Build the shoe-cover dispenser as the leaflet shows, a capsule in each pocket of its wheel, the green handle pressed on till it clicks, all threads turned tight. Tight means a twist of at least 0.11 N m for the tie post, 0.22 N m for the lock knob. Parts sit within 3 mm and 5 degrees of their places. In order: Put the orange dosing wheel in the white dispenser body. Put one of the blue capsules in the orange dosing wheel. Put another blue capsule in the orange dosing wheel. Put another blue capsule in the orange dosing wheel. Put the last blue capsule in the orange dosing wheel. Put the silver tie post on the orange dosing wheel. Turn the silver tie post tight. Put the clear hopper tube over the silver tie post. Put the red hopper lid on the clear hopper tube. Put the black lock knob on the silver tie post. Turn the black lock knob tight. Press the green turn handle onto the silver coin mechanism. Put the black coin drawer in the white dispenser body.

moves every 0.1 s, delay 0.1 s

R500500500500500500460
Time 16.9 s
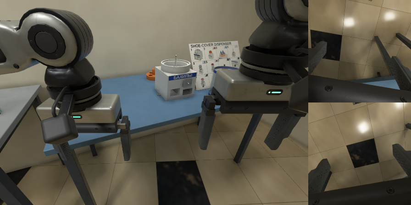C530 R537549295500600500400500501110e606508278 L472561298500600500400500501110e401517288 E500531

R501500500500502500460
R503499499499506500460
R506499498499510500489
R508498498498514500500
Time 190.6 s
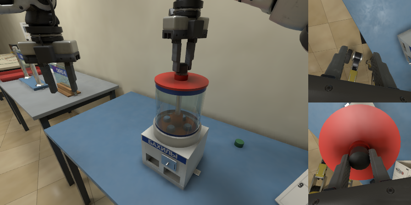C528 R521528352500600500591500541033e560498297 L437541343500600500598500518043e408498279 E496528

R500501501500553500500
R500501501500553500500e499494496
R501501501500553500500
R501501501500553500500
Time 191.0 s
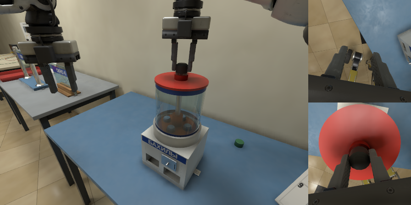C528 R521528352500600500594500466033e560496296 L437541343500600500598500518043e408499279 E496528

R501501501500553500500
R501501501500553500500
R501501500500553500500
R501501500500553500500
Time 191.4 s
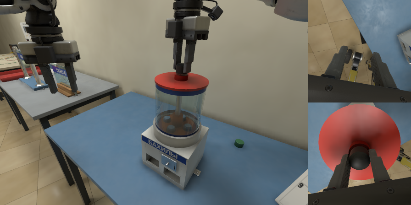C528 R521528352500600500534500406033e559494294 L437541343500600500598500518043e408499279 E496528

R501501500500553500500
R501502500500553500500
R501502500500550500500
R501501500500532500500
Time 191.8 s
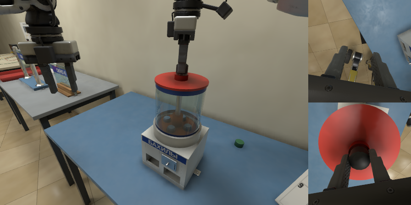C528 R521528352500600500468500405033e559493294 L437541343500600500598500518043e408499279 E496528

hold
hold
hold
R500500500500500500500
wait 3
R500500500500500500512
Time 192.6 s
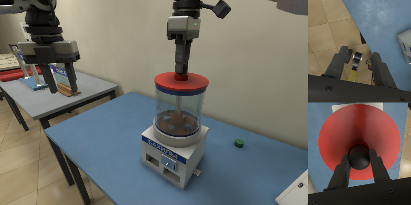C528 R521528352500600500450500413033e558493293 L437541343500600500598500518043e408499279 E496528

hold
hold
hold
R501500500500492500500
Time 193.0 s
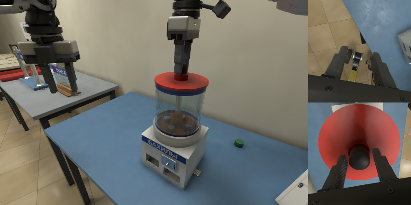C528 R520528352500600500450500413045e558493293 L437541343500600500598500518043e408499279 E496528

R501501500500472500500
R501501500500455500500
R500501500500449500500
R500500500500448500500
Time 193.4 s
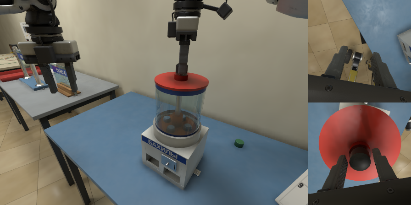C528 R521528352500600500493500400045e559494294 L437541343500600500598500518043e408499279 E496528

R500500500500448500500
R500500500500448500500
R500500500500448500500
R500500500500448500500
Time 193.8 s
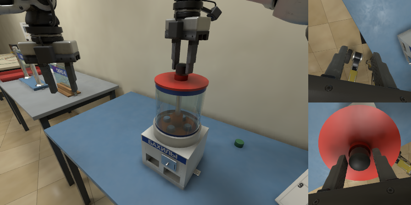C528 R521528352500600500571500430045e560496296 L437541343500600500598500518043e408499279 E496528

R500500500500448500500
R500500500500448500500
R500500500500449500500
R500500500500449500500
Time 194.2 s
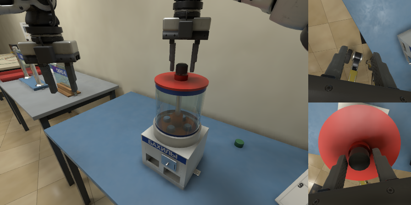C528 R521528352500600500600500498045e560498297 L437541343500600500598500518043e408499279 E496528

R500500500500448500500e500501500
R500500500500448501500
R499500500500448501500
R500500500500448500500
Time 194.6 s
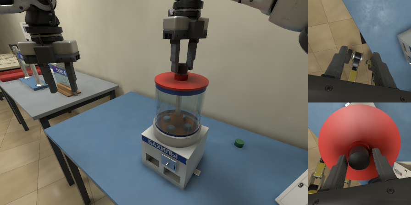C528 R521528352500600500574501567045e560499297 L437541343500600500598500518043e408499279 E496528

R500500500500448500500
R500500500500448500500
R500500501500448500500
R500500500500448500500
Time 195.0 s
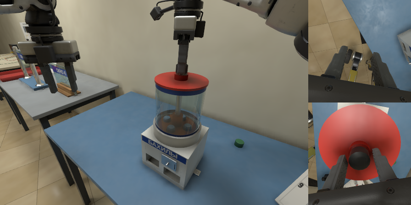C528 R521528352500600500516500599045e560500298 L437541343500600500598500518043e408498279 E496528

R500500500500448500500
R500500500500456500500
R500500500500476500500
R500500500500492500500
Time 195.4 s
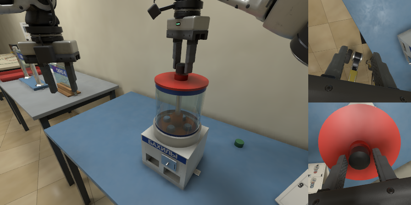C528 R521528352500600500451500587045e560501299 L437541343500600500598500518043e408498279 E496528

R500500500
R500500500500500500460
R500500500500501500460
R500500500500501500490
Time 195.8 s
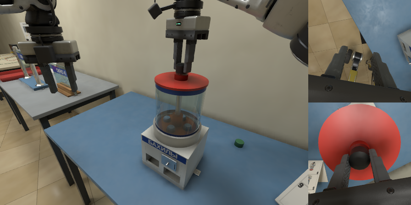C528 R521528352500600500449500586032e560501299 L437541343500600500598500518043e408498279 E496528

R500500500500500500490
R500500500500508500490
R500500500500527500500
R500500500500544500500e501495497
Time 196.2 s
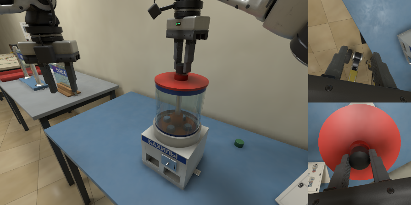C528 R521528352500600500457500590032e560501299 L437541343500600500598500518043e408498279 E496528

R500500500500551500500
R500500500500552500500
R500500500500552500500
R500500500500552500500
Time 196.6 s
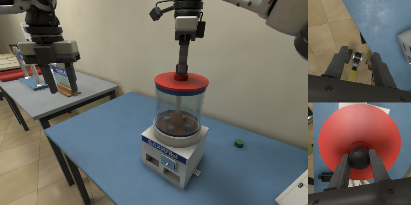C528 R521528352500600499529501596032e560500298 L437541343500600500598500518043e408499279 E496528

R500500501500552500500
R500500501500552500500
R500500501500552500500
R500500501500552500500
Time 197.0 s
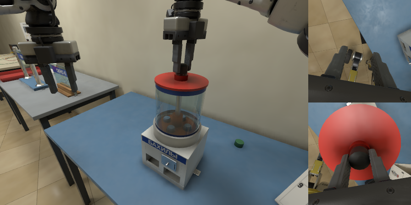C528 R521528352500600500587501549032e561499297 L437541343500600500598500518043e408499279 E496528

R500500501500552499500
R500500501500553500500e498494496
R501500501500553500500
R501500501500552499500
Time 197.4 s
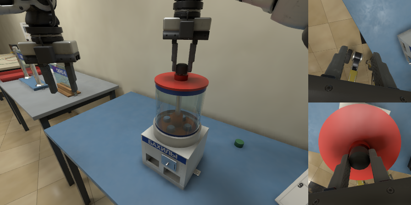C528 R521528352500600500594500466032e560497296 L437541343500600500598500518043e408499279 E496528

R501500501500552499500
R501500501500552500500
R501500501500552500500
R501500501500552500500
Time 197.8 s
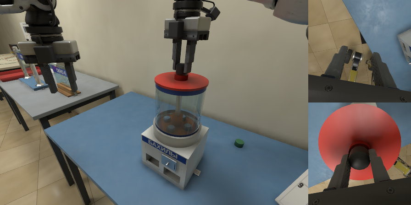C528 R521528352500600500545500411032e560495295 L437541343500600500598500518043e408499279 E496528

R501500501500552500500
R502500500500552500500
R502500500499553500500
R502500500499545500500
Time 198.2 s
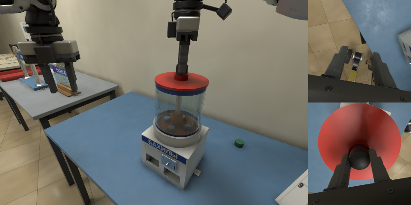C528 R521528352500600500471500404032e559494294 L437541343500600500598500518043e408499279 E496528

R501500500500525500500
hold
hold
R501500500499500500513
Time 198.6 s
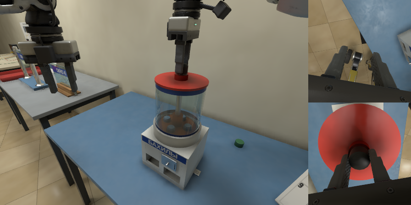C528 R521528352500600500450500413032e559493294 L437541343500600500598500518043e408498279 E496528

hold
hold
hold
R500500500500498500500
R500500500500482500500
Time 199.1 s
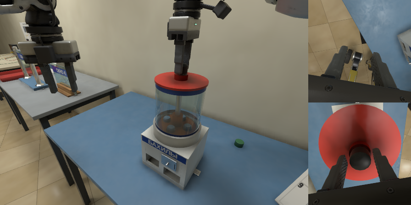C528 R521528352500600500451500413045e558494294 L437541343500600500598500518043e408499279 E496528

R500500500500463500500e500500500
R500500500500451500500
R500500500501448500500
R501501500500448500500
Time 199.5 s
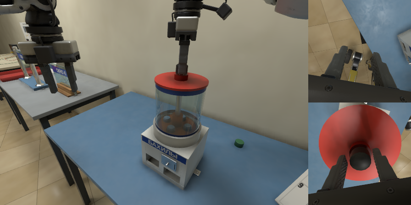C528 R521528352500600500493500400045e558494294 L437541343500600500598500518043e408499279 E496528

R500500500500448500500
R500500500500448500500
R500500500500448500500
R500500500500448500500
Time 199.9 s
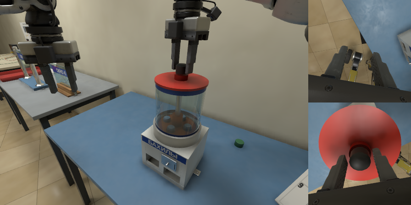C528 R521529352500600500571500430045e560496296 L437541343500600500598500518043e408499279 E496528

R500500500500449500500
R500500500500449500500
R500500500500448501500
R500500500500448501500
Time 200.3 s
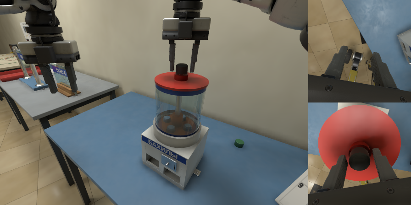C528 R521528352500600500600500498045e560498297 L437541343500600500598500518043e408499279 E496528

R500500500500448500500
R500500500501448500500
R500500500501448500500
R500500500500448500500e500500500
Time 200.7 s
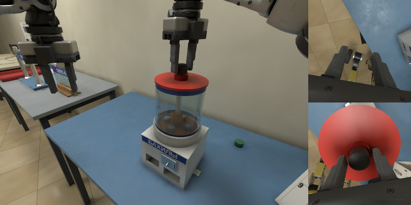C528 R521528352500600500580500560045e561499298 L437541343500600500598500518043e408499279 E496528

R500500500500448500500
R500500500500448500500
R500500500500448500500
R500500500500448500500
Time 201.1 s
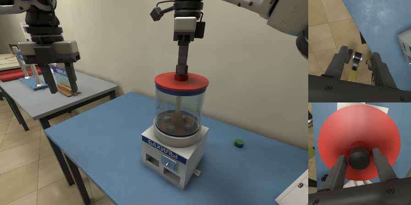C528 R521529352500600500507500600045e561501298 L437541343500600500598500518043e408499279 E496528

R500500500500450500500
R500500500500465500500
hold
R500500500500497500500
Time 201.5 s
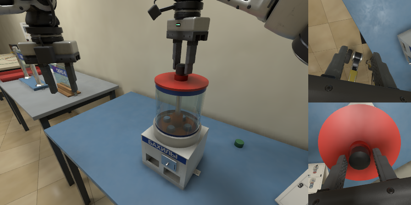C528 R521529352500600500451500587045e561501299 L437541343500600500598500518043e408499279 E496528

R500500500500500500460
R500500500500500500460
R500500500500500500460
hold
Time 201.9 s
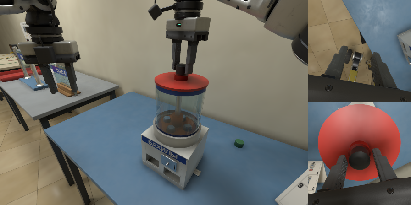C528 R521529352500600500449500586045e561502299 L437541343500600500598500518043e408499279 E496528

hold
R500500500500501500490
R500500500500502500490
R500500500500517500490
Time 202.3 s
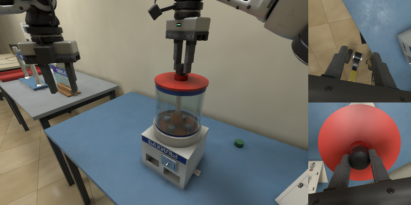C528 R521529352500600500450500587032e561502299 L437541343500600500598500518043e408499279 E496528

R500500500500537500500
R500500500500549500500
R500500500500552500500
R500500500500552500500
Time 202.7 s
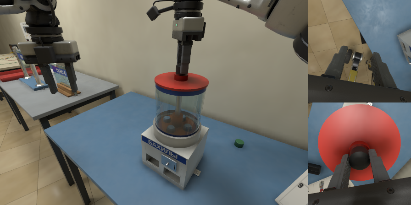C528 R521529352500600500511500599032e561501298 L437541343500600500598500518043e408499279 E496528

R500500500500552500500e499495497
R500500500500552500500
R500500500500552500500
R500500501500552500500
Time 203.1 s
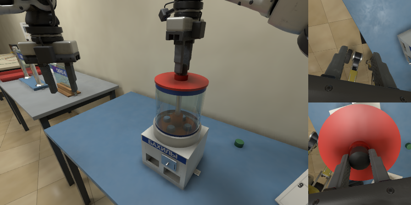C528 R521528352500600500576500565032e561499297 L437541343500600500598500518043e408499279 E496528

R500500501500552500500
R500500501500552500500
R500500501500552500500
R500500501500552500500
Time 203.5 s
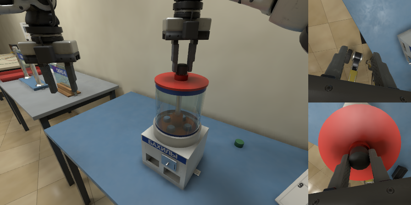C528 R521529352500600500600500494032e560498297 L437541343500600500598500518043e408499279 E496528

R501500501500552500500e499494496
R501500501500552500500
R501500501500552500500
R501500501500553500500
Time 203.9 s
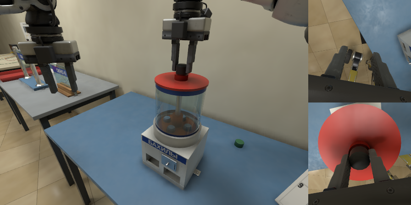C528 R521529352500600500575500434032e560496296 L437541343500600500598500518043e408499279 E496528

R501500501500553500500
R501501501500552500500
R501501501500552500500
R501501500500552500500
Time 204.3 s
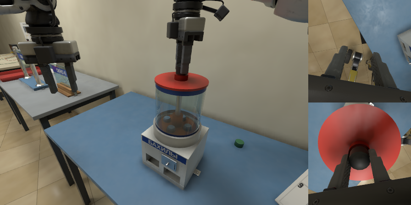C528 R521529352500600500499500400032e559495295 L437541343500600500598500518043e408499279 E496528

R501501500500551500500
R501501500500535500500
R501500500500515500500
hold
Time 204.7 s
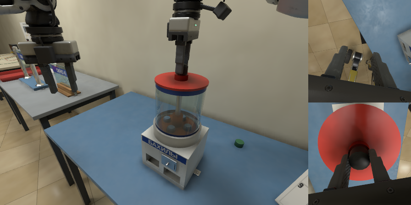C528 R521529352500600500451500413032e559494294 L437541343500600500598500518043e408499279 E496528

hold
R501500500500499500513
hold
hold
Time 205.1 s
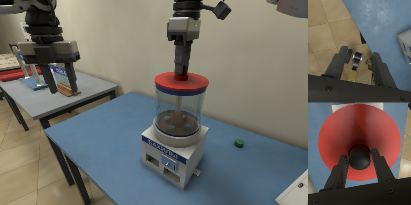C528 R521529352500600500451500413045e559494294 L437541343500600500598500518043e408499279 E496528

hold
R500501500500492500500
R500501500500473500500
R500500500500456500500
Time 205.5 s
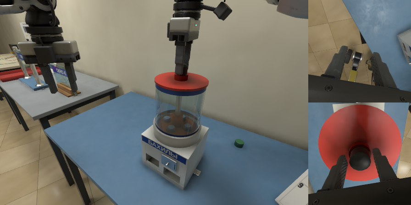C528 R521529352500600500466500406045e559494294 L437541343500600500598500518043e408499279 E496528

R500500500500449500500e500502501
R500500500500448500500
R500500500500448500500
R500500500500448500500
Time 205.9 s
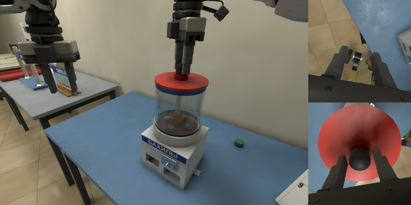C528 R521529352500600500531500405045e559495295 L437541343500600500598500518043e408499279 E496528

R500500500500448500500
R500500500501448500500
R501500500501448500500
R500500500500448500500
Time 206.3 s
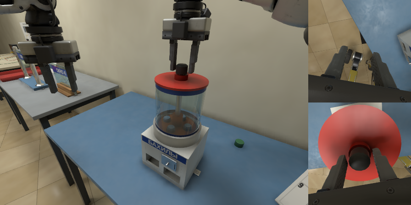C528 R521529352500600500588500453045e560497296 L437541343500600500598500518043e408498279 E496528

R500500500500448500500
R499500500500449500500
R500500500500449500500
R500500500500448500500
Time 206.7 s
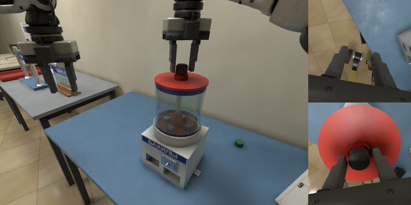C528 R521529352500600500597500526045e561498297 L437541343500600500598500518043e408498279 E496528

R500500500500448500500
R500500500500448500500e500500500
R500500500500448500500
R500500500500448500500
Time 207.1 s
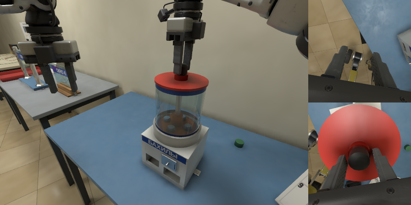C528 R521529352500600500543500590045e561500298 L437541343500600500598500518043e408498279 E496528

R500500500500448500500
R500500500500448500500
R500500500500448500500
R500500500500456500500
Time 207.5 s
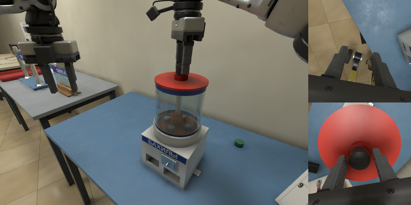C528 R521529352500600500478500598045e561501298 L437541343500600500598500518043e408499279 E496528

R500500500500476500500
R500500500500492500500
hold
R500500500500500500460
